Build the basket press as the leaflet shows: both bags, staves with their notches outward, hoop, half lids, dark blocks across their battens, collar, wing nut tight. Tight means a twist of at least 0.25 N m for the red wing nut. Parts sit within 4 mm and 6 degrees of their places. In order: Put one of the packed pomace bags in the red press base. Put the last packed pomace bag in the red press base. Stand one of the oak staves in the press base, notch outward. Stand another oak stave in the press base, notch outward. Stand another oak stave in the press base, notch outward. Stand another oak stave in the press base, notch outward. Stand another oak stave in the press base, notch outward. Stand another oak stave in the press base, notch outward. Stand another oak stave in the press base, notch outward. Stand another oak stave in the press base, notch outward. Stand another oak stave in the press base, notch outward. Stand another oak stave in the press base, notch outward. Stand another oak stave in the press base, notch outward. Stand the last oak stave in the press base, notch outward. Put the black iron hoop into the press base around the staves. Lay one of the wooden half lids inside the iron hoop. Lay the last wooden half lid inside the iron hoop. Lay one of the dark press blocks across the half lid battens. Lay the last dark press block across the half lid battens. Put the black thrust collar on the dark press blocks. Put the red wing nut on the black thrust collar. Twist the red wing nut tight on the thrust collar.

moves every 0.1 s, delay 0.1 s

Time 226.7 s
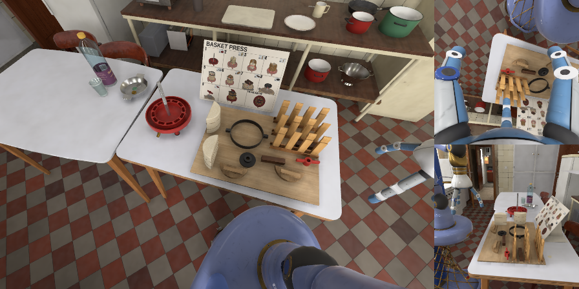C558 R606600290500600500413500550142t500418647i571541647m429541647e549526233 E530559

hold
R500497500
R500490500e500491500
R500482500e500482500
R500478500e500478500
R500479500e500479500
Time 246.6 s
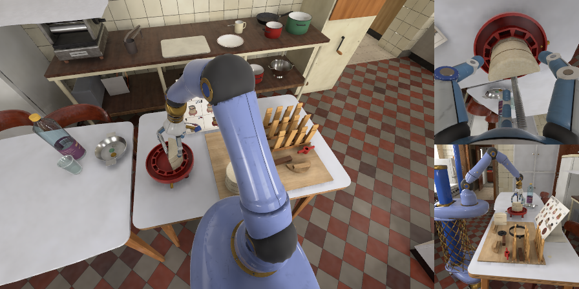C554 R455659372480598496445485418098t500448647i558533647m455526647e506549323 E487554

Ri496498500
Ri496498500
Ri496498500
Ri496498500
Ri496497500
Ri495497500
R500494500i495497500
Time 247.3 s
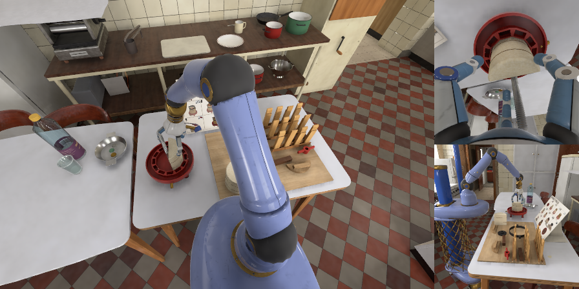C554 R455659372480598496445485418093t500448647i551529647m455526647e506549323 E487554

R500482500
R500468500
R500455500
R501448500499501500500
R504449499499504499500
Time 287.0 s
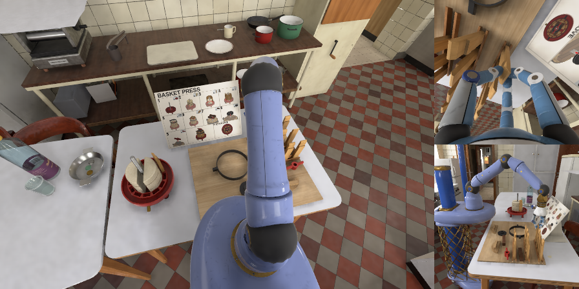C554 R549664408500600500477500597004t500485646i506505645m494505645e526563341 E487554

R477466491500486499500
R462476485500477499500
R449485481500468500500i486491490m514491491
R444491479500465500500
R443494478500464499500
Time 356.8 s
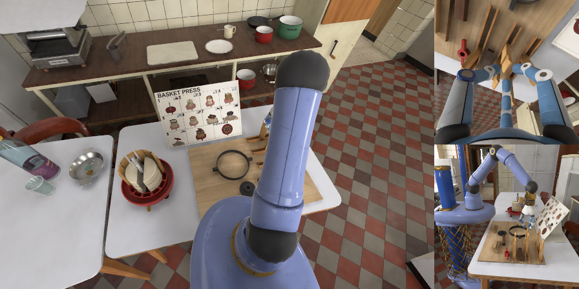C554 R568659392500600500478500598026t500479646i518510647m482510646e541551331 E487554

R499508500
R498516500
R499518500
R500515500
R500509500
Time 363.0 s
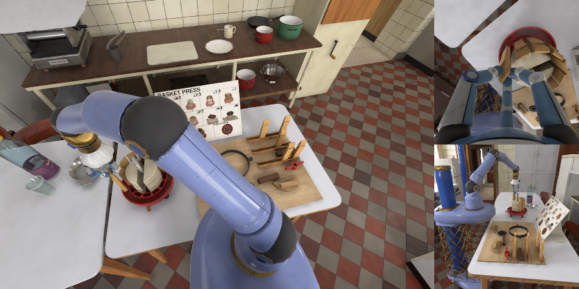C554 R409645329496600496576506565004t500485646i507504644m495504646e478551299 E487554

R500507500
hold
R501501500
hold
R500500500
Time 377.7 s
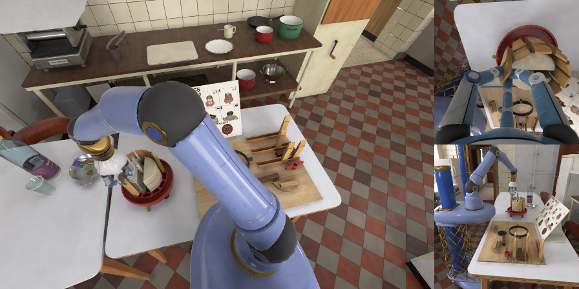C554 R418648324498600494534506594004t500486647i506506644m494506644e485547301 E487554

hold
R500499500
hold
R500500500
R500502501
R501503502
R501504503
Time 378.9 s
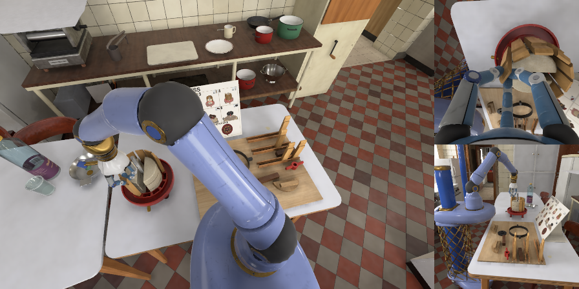C554 R418652326498600493533507594004t500486647i506506644m494506644e484549303 E487554

R500505500
R500505500
R500505500
R501505500
R501505500
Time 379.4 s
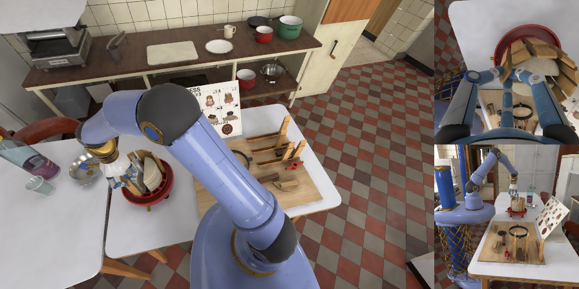C554 R418655326498600494533507594004t500486647i506506644m494506644e483550304 E487554

R500504500
R500504500
R500504500
R500503500
hold
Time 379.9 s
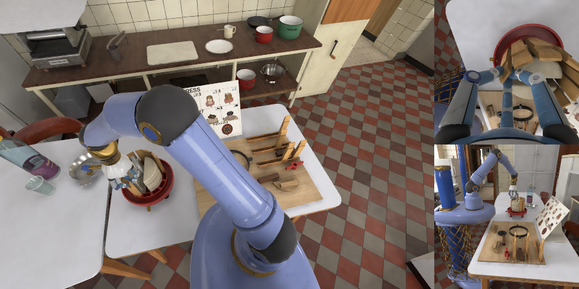C554 R418658326498600494533507594004t500486647i506506644m494506644e482551304 E487554

hold
Rt500511495i492492494m509493494
Rt500504498i497497498m503497498
Rt500499500i501500500m499500500
Rt500499500i501501500m499501500
Rt500499500i501501500m498501500
Rt500498500i502501500m498501500
Rt500496499i504502500m496502500
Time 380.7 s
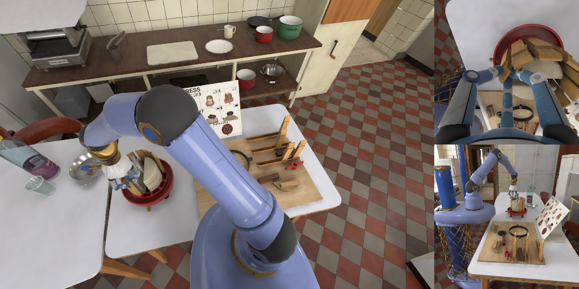C554 R418658326498600494533507594009t500484647i507508645m492508644e482551304 E487554

hold
Rt500499500i505502501m496501501
Ri505501501m496501501
Rm496500501
Ri503500501m497500501
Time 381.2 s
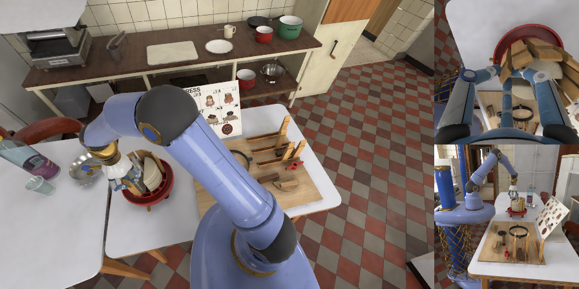C554 R418658326498600494533507594018t500481647i513510645m487509645e482551304 E487554

Ri502500501m498500501
hold
Rm499500501
R500497500i501500500
R500484500
R502470501t500498500i502501500m498501500
R509457505i502501500
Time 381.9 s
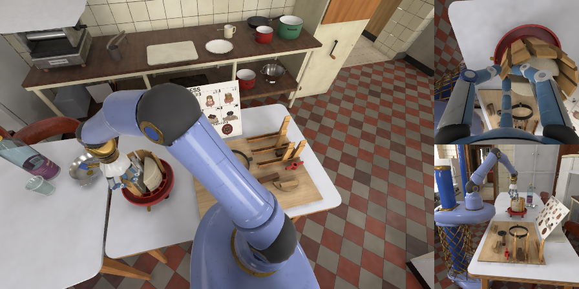C554 R418653326498600494533507594022t500481647i516510646m484509647e483550303 E487554

R518449510500498499500
R531456517500496499500
R542469522501496500500
R551485526501495500500
R556498527500494499500
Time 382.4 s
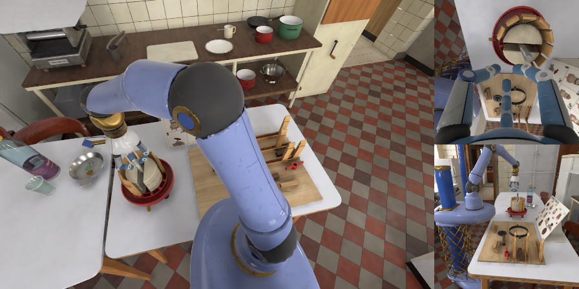C554 R434632334497600495528506596026t500479647i518511646m482510647e498539299 E487554

R557506527500494499500
R557510526501495499500
R558510525501495499500
R558510523501494499500
R559510522501494499500
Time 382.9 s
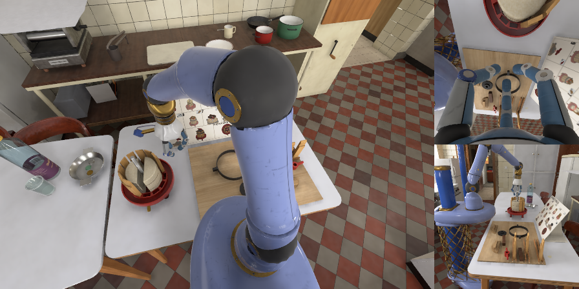C554 R466636348498600496517505598026t500479647i518511646m482510647e512533298 E487554

R558510521501494499500
R559510521501495499500
R559510519501495499500
R559510518501494499500
R559510517501494499500
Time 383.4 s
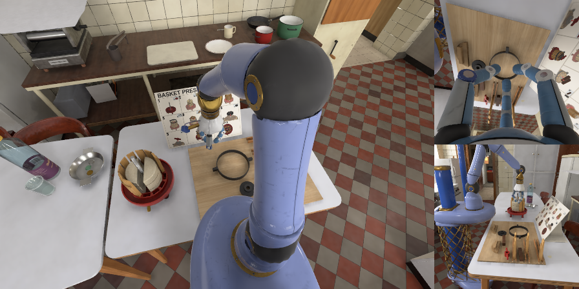C554 R498641360498600497506503600026t500479647i518511646m482510647e521532299 E487554

R560510517501494499500
R561510515501495499500
R561510514501495499500
R561510513501494499500
R560510512501494499500
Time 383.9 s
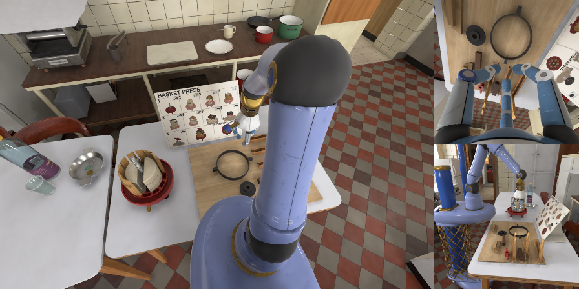C554 R532647368499600498495502600026t500479647i518511646m482510647e530534305 E487554

R561510510501494499500
R561510509501495499500
R561510509501495499500
R561510508501494499500
R559510506501495499500
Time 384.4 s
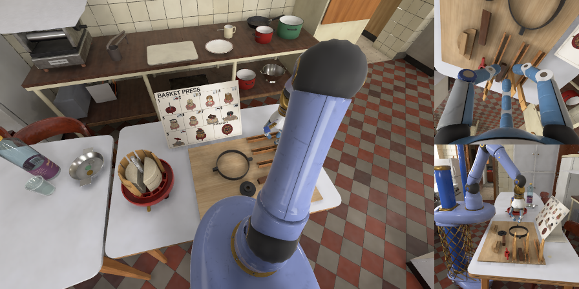C554 R566653373499600499484501599026t500479647i518511646m482510647e542539314 E487554

R550508505501496499500
R537507503501497499500
R519508502501498499500
R505508501
R500506500
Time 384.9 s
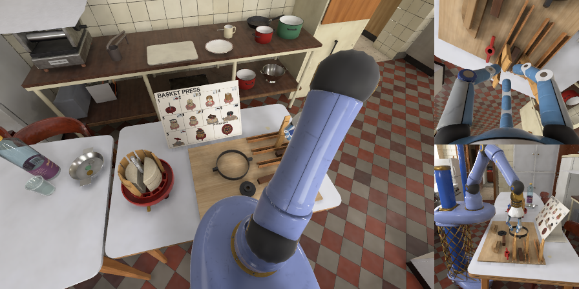C554 R587658375499600500478500597026t500479647i518511646m482510647e554546320 E487554

R500504500
hold
hold
R499500500
hold
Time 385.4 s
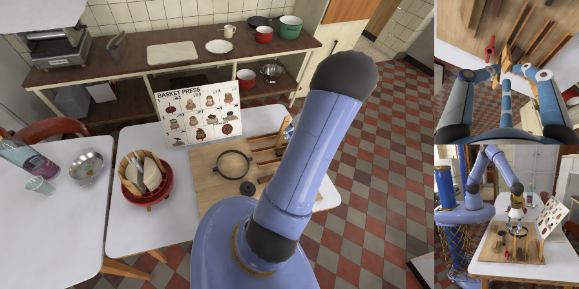C554 R587659375500600500478500598026t500479647i518511646m482510647e554546321 E487554

hold
R499508501
R499515501
R500517501
R500516500
R500510500
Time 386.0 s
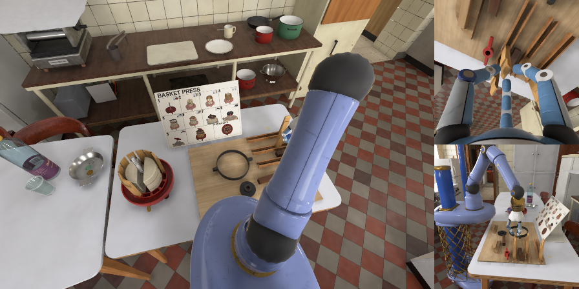C554 R586665376500600500478500598026t500479647i518511646m482510647e555549323 E487554

hold
hold
Rt500504500i498499500m503499500
Rt500506500i496497500m505497500
Rt500506500
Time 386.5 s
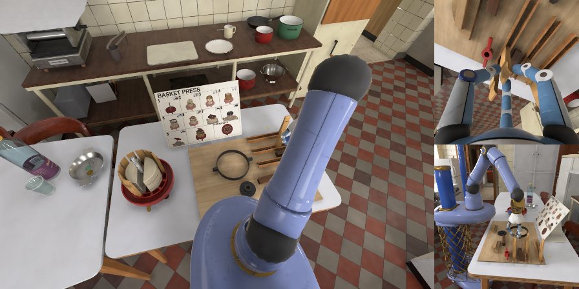C554 R586667376500600500478500598023t500481647i517510646m483510647e556550325 E487554

Rt500506500i496497500m505497500
Rt500506500i496498500m505497500
Rt500500499i499500500m505497499
Rt500504498i496497498m504497498
Rt500510495i490493494m510493494
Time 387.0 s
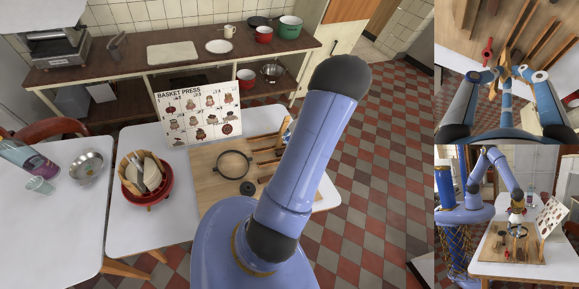C554 R586667376500600500478500598013t500485648i513509647m489508647e556550325 E487554

Rt500516492i485490490m514490490
Rt500516492i486490491m514489490
Rt500517491i491490493m510488492
Rt500516492
Ri493489494m509488493
hold
Rm508487493
R500497500
R500486500i493488494
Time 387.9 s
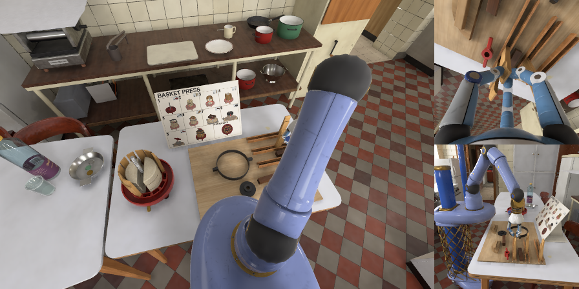C554 R586667376500600500478500598005t500487647i507506644m494507645e556550325 E487554

R498473500
R489465500i494488495m507487493
R476464499
R460472497
R448480495499500500500t500518490i495489494m506487493
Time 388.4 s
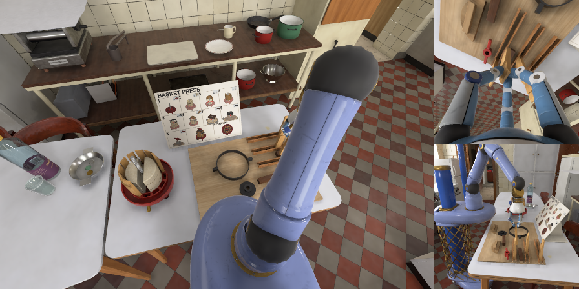C554 R579651375500600501478500598005t500486647i507506644m494506645e550543317 E487554

R443485493
R442488492499501500500i496488495m505486493
R442490491
R443490490498500501500
R443489488498500501500i497488496m504486494
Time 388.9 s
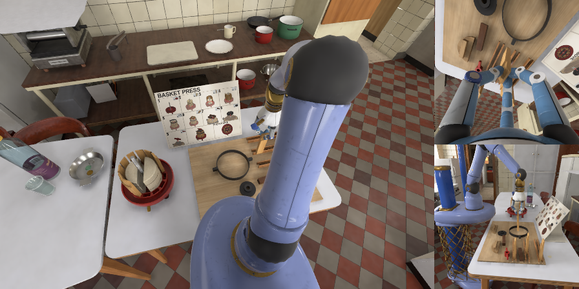C554 R547644371501600499479501598005t500486647i507506644m494506645e536535307 E487554

R442489487
R442490485499501501500
R443490484
R444489483
R445489482499500501500
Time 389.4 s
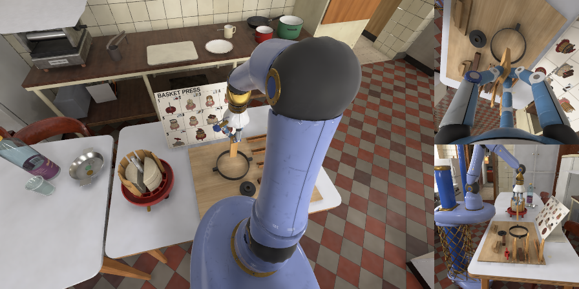C554 R515638363501600498480502598005t500486647i507505645m494506645e528531298 E487554

R445489480
R445489479498500500500
R445490478
R446490477499501501500t500519489i498488495m503487494
R447490476499501501500
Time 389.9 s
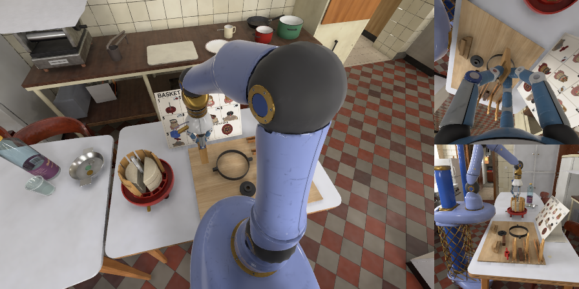C554 R485632351502600497480504598005t500486647i507505645m494506645e522530293 E487554

R447490474
R447490473499500501500
R448489472
R449489471499501501500
R451490470498501501500
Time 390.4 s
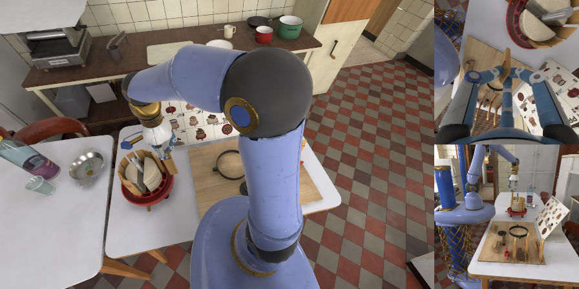C554 R455626336502600496481505598005t500486647i507505644m494506644e514531293 E487554

R456492471
R461497474
R468512478
R475529483
R481538490499500500500
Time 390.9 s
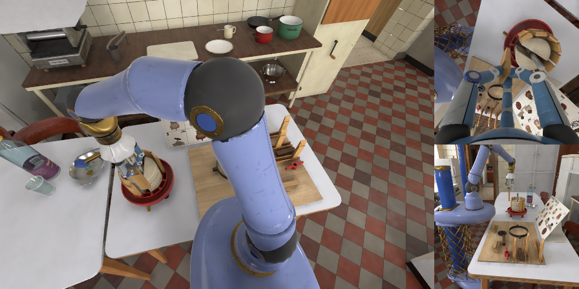C554 R433628322501600494482506598005t500486647i507505644m494506644e503535296 E487554

R486540497
R491533507
R495525513
R499517510
R500511504
